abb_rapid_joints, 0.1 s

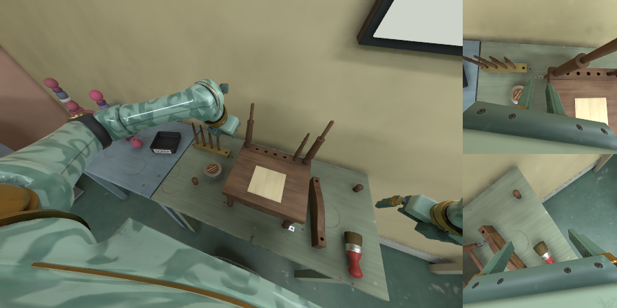R joints 17 61 -17 123 81 -109 -88, 428 -386 192, 32 -12 -94, -37 -93 -1, 110. L joints 65 46 -62 121 83 -105 -94, 504 177 266, 48 -10 -87, -21 -98 0, 25. Torso joints 339. Base. Head 21 52. Camera 135 27 648, 58 22 -79, 36 -93 0
T_ROB_R: MoveAbsJ [16.8,61.3,-16.9,122.5,81.4,-108.9,-87.8], vmax, fine, tool0;
T_ROB_R: g_MoveTo 110.0;
T_ROB_L: MoveAbsJ [64.8,45.5,-61.5,120.5,82.7,-105.4,-93.7], vmax, fine, tool0;
T_ROB_L: g_MoveTo 24.8;
Set_torso [338.6];
Set_base [0.0,0.0,0.0];
Set_head [21.0,51.8];

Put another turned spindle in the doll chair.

T_ROB_R: MoveAbsJ [16.7,61.3,-16.9,122.5,81.3,-108.8,-87.9], vmax, fine, tool0;
T_ROB_L: MoveAbsJ [61.5,47.1,-60.2,113.0,79.3,-100.3,-98.7], vmax, fine, tool0;
Set_base [0.0,0.1,0.0];
